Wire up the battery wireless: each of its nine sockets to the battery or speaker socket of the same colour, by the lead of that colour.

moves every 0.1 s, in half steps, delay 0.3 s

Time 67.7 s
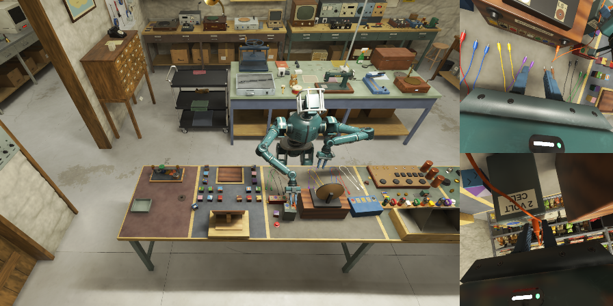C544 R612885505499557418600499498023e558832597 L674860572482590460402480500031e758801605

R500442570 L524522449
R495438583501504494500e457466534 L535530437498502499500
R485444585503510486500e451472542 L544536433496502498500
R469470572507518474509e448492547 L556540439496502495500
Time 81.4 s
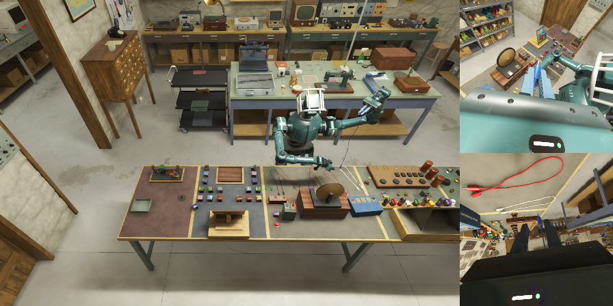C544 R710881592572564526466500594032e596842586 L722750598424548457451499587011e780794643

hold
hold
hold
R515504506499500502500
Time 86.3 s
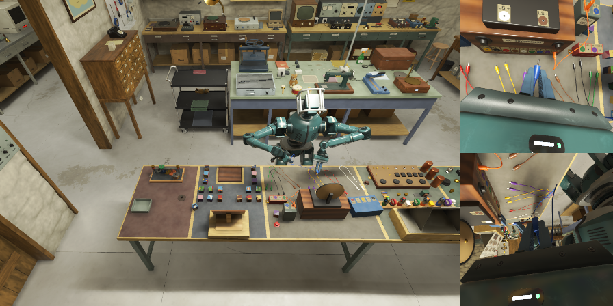C544 R613844579566571522466502594012e533826624 L668870567483580442402496522011e746798599

L468608470502484496500e429580472
L479582462499490497500e452562484
R500498500 L491552457499494497500
L501526464
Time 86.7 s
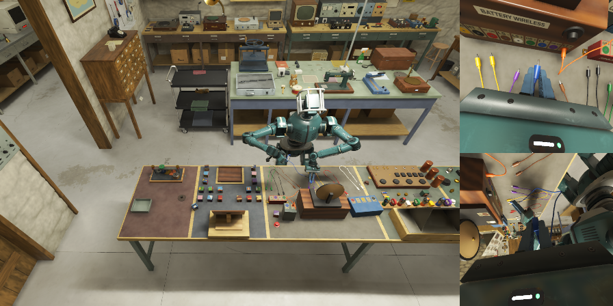C544 R605841577566571523466502594012e532825626 L659896562494581442400499508011e727814587

L501512480
L500504491
L500502496
hold
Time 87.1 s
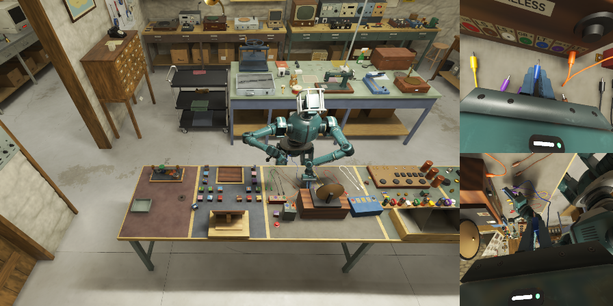C544 R605841577566571523466502594012e532825626 L656909554499581442400501502011e720824585

hold
hold
hold
hold
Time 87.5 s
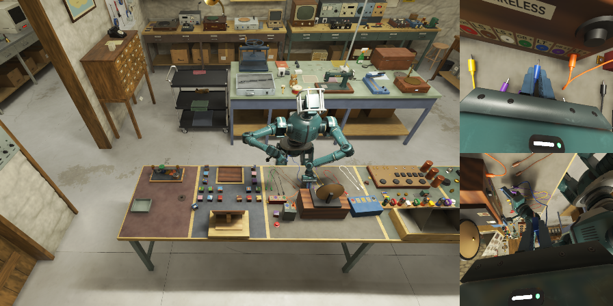C544 R605841577566571523466502594012e532825626 L656910553499581442400501502011e720824585

L498500490
L497502480
L496502478502500501500
L498500478
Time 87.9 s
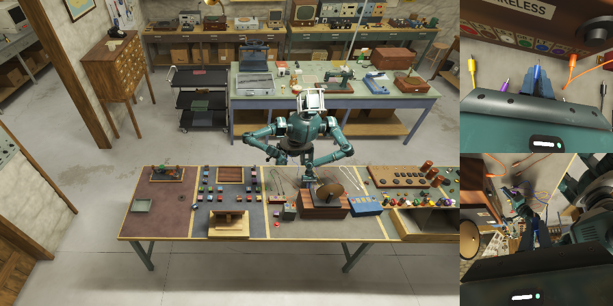C544 R605841577566571523466502594012e532825626 L656910553499581442400501502011e720824585

L499500479
L500500482
L500500482
L499500481
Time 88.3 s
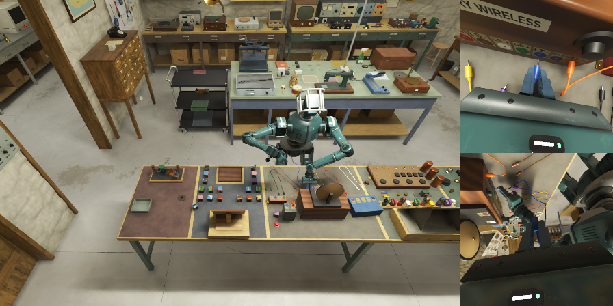C544 R605841577566571523466502594012e532825626 L656910548499582442400500502011e720825585

L499500477e496498500
L500500470e496498500
L500498469e496496500
R499502497 L500498462e496498500
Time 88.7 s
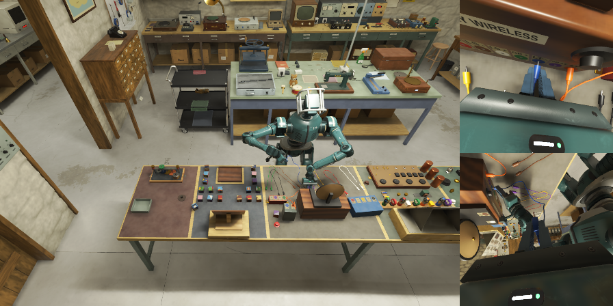C544 R605841577566571523466502594012e532825626 L655910545499582443400500502011e719826585

L500498462e500504500
L500498466e500506500
L500498482
L500498491
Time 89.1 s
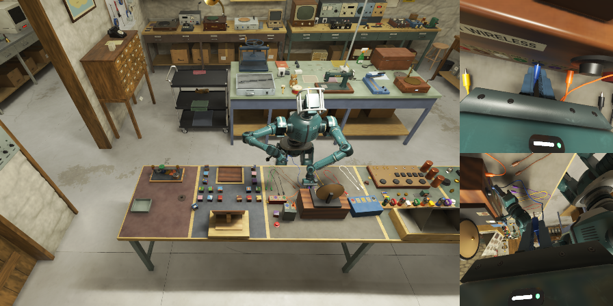C544 R605841578566572523466502594012e532825626 L655910544499584445400500502011e718825585

L501498498
L500498504
hold
hold
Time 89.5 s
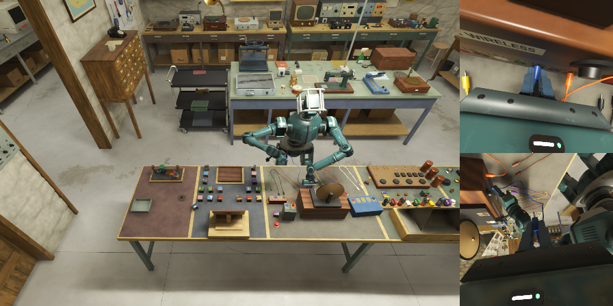C544 R605841577566571523466502594012e532825626 L655910543499583444400500502011e719825585

L500498504500500500511
hold
hold
hold
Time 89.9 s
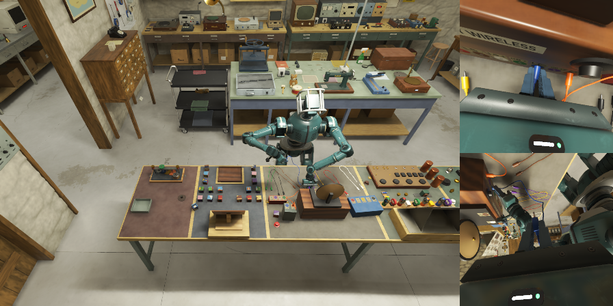C544 R605841577566571523466502594012e532825626 L655910543499582442400500502011e719825585

R499502502 L499498502
R498510517500502500500 L501482512
R497524528502508501500 L501462525
R494546503500524504500 L499436540e512450506
R489566465498538508500 L501418550
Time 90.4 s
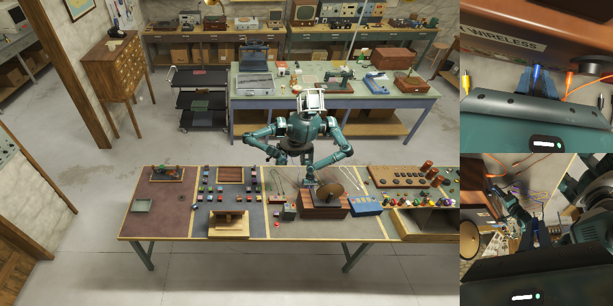C544 R605842577566571523466502594012e532825626 L655910544499582442400500502022e719825585

R490564425498546508500 L507408556
R492552394499550506500 L514406555504500502509
R494538377498552504500 L537408542506500505500e564438529
R494532373496554503500 L560412531511500510500e593444542
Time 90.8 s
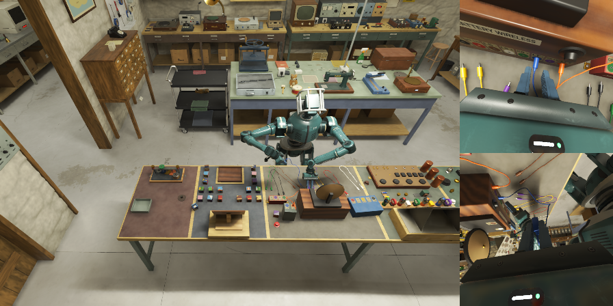C544 R604851577567574512482501598012e528828632 L656897552499582442400500502022e722816586

R493526375496554500500 L571418528512500511500e606458553
R493524370496556495500e527500457 L575416525512500511500e610470562
R494520373495558493500 L571418523512500511500e602476569
R494516373494558490500 L571416523511500510500
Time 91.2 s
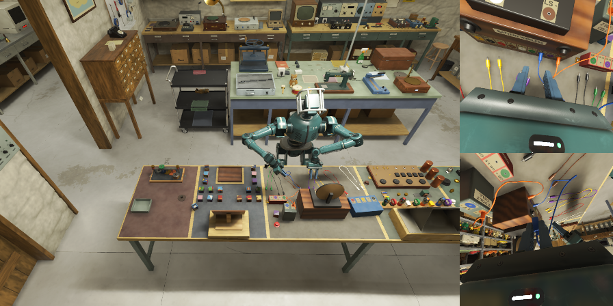C544 R602860552564576486520502598012e532829625 L663877561495584446400496502031e736803593

R495518376491554486500 L568420524511500510500
R498522386491548486500 L565426522511500510500
R505532421495530493500 L552440518510500507500
R511538456497514496500 L538456513508500506500
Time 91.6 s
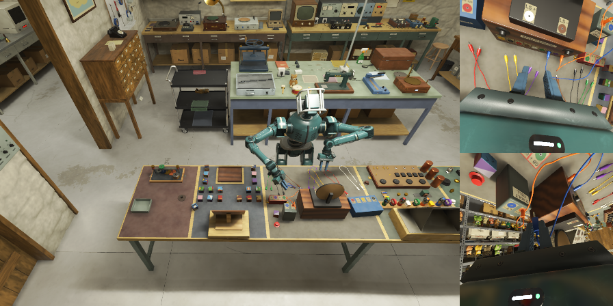C544 R601866524556572458559502581012e538830615 L679858567488587453401487502031e759797607

R508532480 L523474508
R505518491 L512488502502498501500
R505506496 L504494500
R503504499 L502496501502500501500
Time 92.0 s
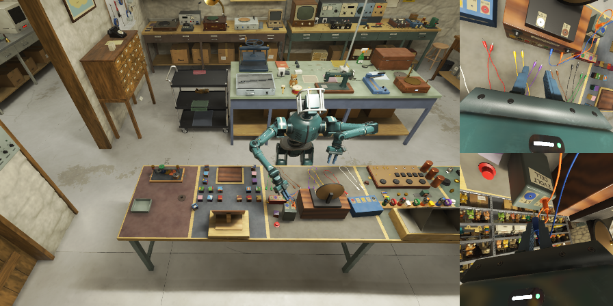C544 R601872507548566443576500565012e546833607 L691845571482589459402481501031e771799619

hold
R500500500
hold
hold
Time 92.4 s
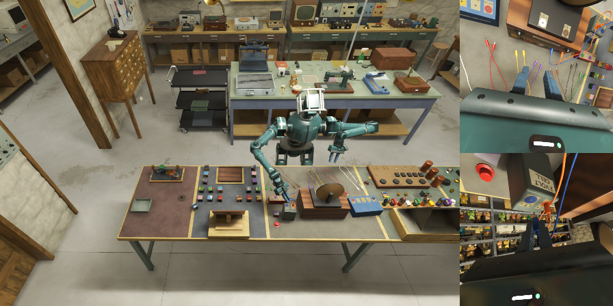C544 R602875505548566443577500564012e547834606 L693843572482590460402480501031e773799621

R498508499
R497518501
R497524501
R497522501
R500518500
R500516500499500502500
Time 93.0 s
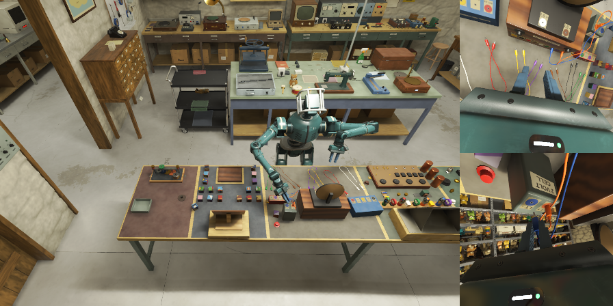C544 R602877505548566443577500564012e547835606 L693843572482590460402480500031e773799621

R500514500
R500510500
hold
hold
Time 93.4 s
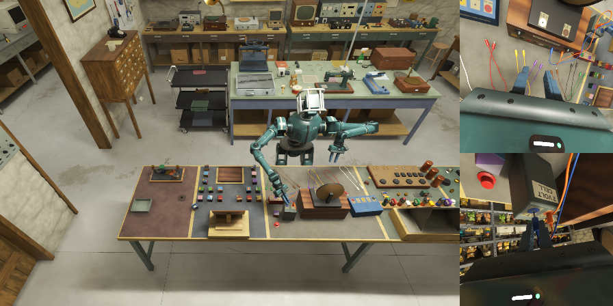C544 R602881505548566442577500564012e547837606 L693843572482590460402480500031e773799621

R500510500
R500518500
R500522500
R500524500
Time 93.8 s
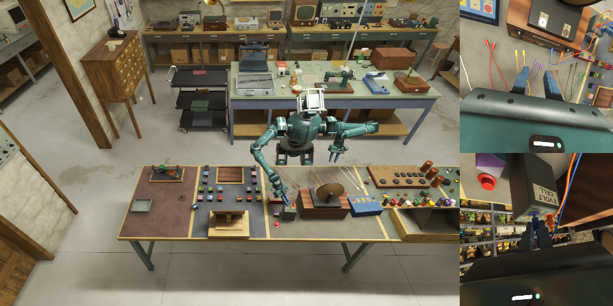C544 R602882506548566442577501564012e547838606 L693843572482590460402480500031e773799621

R500530500
R500534500
R500530500
hold
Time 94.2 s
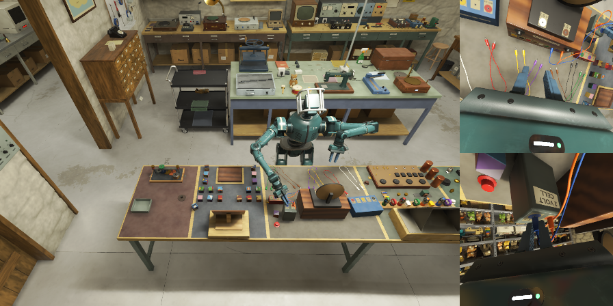C544 R602884506548565441577501564012e547839606 L693843572482590460402480501031e773799621

R500520500
R500510500
R500504500
R500498500
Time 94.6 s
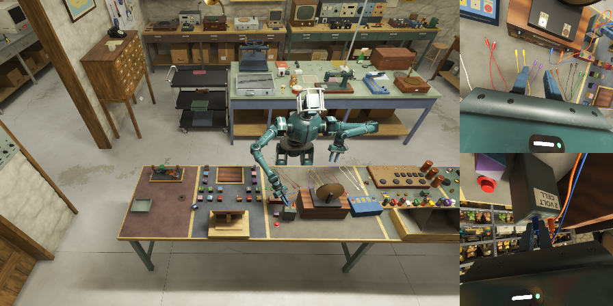C544 R602885505548565441577501564012e547839606 L693843572482590460402480501031e773799621

R500496500
hold
L500500500
hold
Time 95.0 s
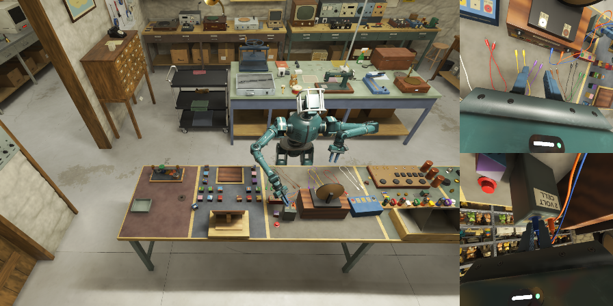C544 R602885505548566442577501564012e547839606 L693843572482590460402480500031e773799621

R499496502498500499511
hold
hold
R500502500
R499500502 L500504500
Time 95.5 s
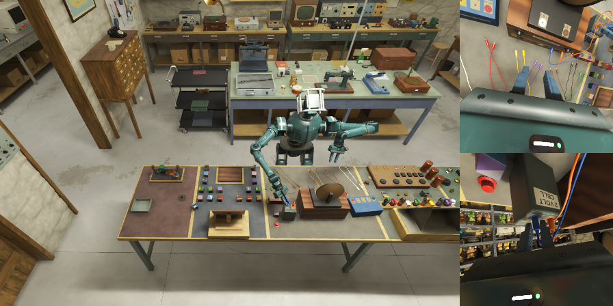C544 R602884505548566442577501564020e547839606 L693843572482590460402480500031e773799621

R493488510 L502522501
R483472520 L504546502499498497500
R472456533 L504578500496496495500e501516489
R462442543503500499509 L506604501494494495500e498524483
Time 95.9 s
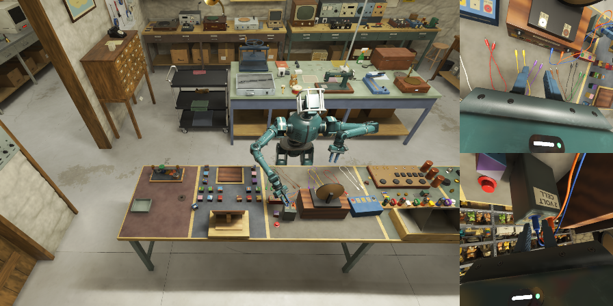C544 R601884506548566442577501564023e547839607 L693844572482590460402480501031e773799621

R455432551 L508618502494490495500e494534472
R452430549 L511620501491488491500e486540461
R436442528 L511622501489486487500e472542449
R422460502 L513622500483480485500
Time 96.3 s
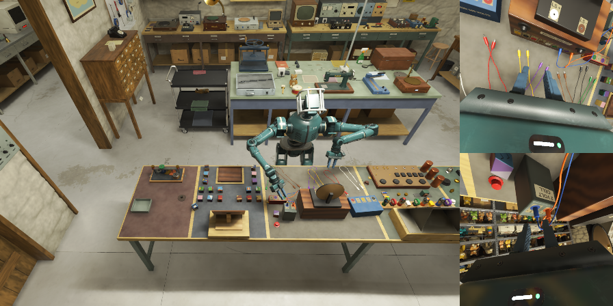C544 R596875513548566442577501564025e540834613 L694859572485589457401483498031e773803618

R415472485500500500500 L516616495477472479500
R421480479 L515604492472470476500e415572420
R439486484 L512582486479480484500e437558447
R458490490 L507562481490490493500
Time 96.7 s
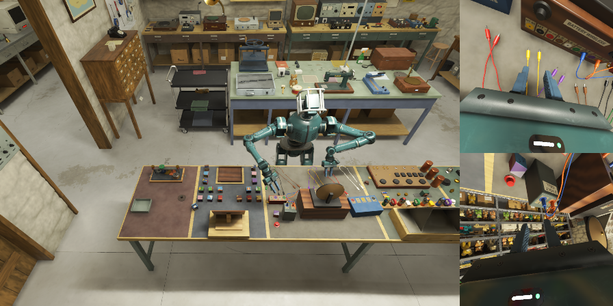C544 R580862518548566442577500564032e534830622 L697890572502585447401493485031e767814608

R477494492 L507540486
R485498494 L502524492
hold
L501502498
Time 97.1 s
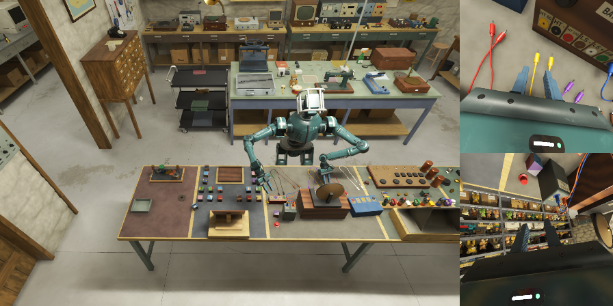C544 R567859516548566443576500564032e534830622 L699907569518577438404500472031e754827596

hold
hold
L503512486
L509526471
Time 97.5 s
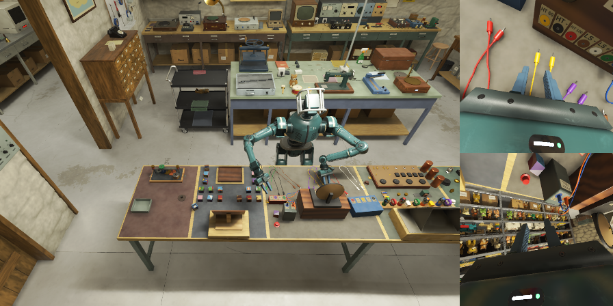C544 R566858515548566442577500564032e534830621 L699909568518577438404500472031e754829595

L512536459
L514540455e498514499
L510536463e493512496
L506528476e496512498
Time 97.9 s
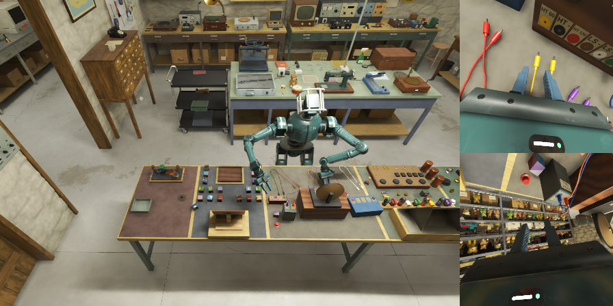C544 R566859515548566442577500564032e534830621 L700912563518577438404500472031e754830596

L503518490e496508498
L501510498
L500508500500500500469
hold
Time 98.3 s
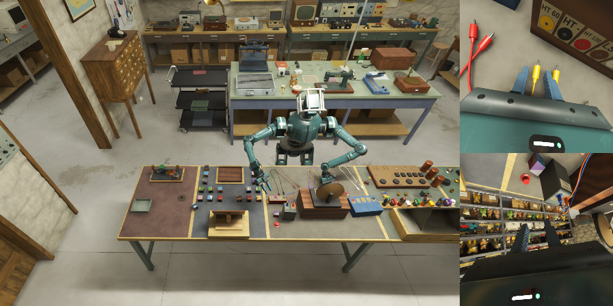C544 R566858515548566442577500564032e534830621 L702919556518577438404500472031e753833595

hold
hold
hold
hold
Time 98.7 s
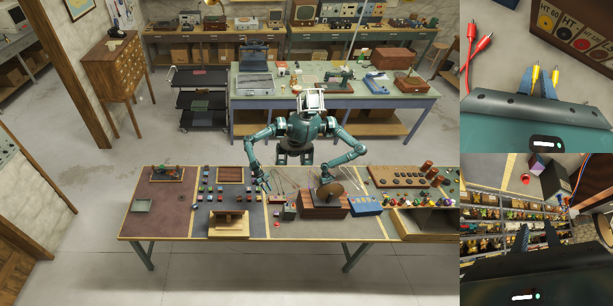C544 R566858515548566442577500564032e534830621 L702919556518576438404500472013e753833595

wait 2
L503484504
L502456505
R500498500 L496414507e519446512
L491388513499502502500e519430516
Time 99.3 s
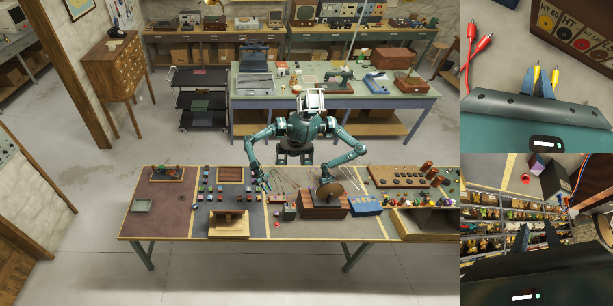C544 R566858515548566442577500564032e534830621 L702919557518576438404500472011e753833595

L486376513499506502500e524424524
L486374511500508500500e524426528
L486372511499510502500e518426534
L484372514497512501500e524430540
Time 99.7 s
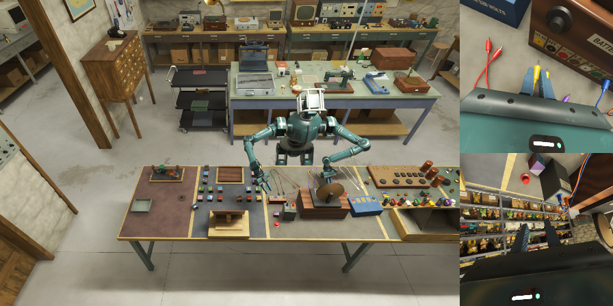C544 R566858515548566442577500564032e534830621 L701900559516576438404499474011e757823598

L481374515497516501500e523438543
L480376512496518503500e524444549
L479374514495522504500e529454553
L476374517494528503500e530462554
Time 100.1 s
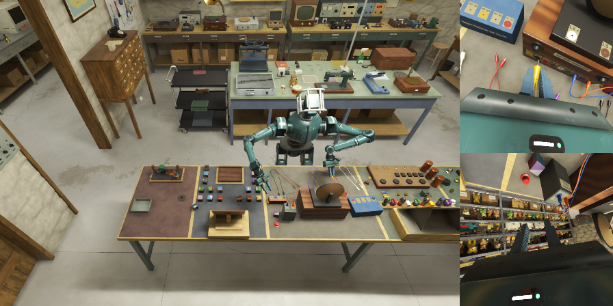C544 R566858515548566442577500564032e534830621 L698875561511576436402498481011e762807605

L473374517491534504500e528470555
L470374518488538505500e529480553
L467374521484544505500e529492549
L465372524481548506500e526500541
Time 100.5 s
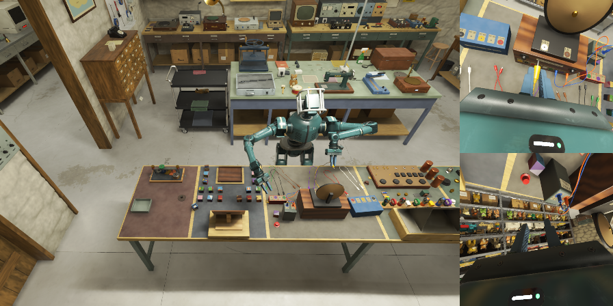C544 R566858515548566442577500564032e534830621 L692843566495573432400495502011e767796616

L467374525481544506500e517498532
L467374524479540505500e509492522
L468374522480534503500e498484512
L471370521482528504500e488476505
